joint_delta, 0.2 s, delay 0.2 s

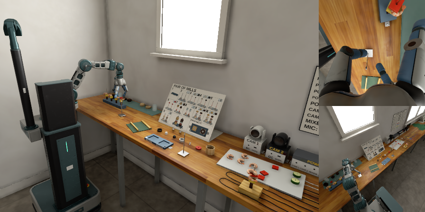R joints 93 13 25 77 -1 77 40, -59 -583 1035, 0 -1 -100, -81 -58 0, 42, tips 0 -30 157, 124 0 139, 0 31 157, -124 0 138. Torso joints 587. Base. Camera -1593 429 1558, 67 -67 -33, -70 -71 2

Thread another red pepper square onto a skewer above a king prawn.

R571529425556503520516501t500500500i500500500m500501500r500500500 B500500500
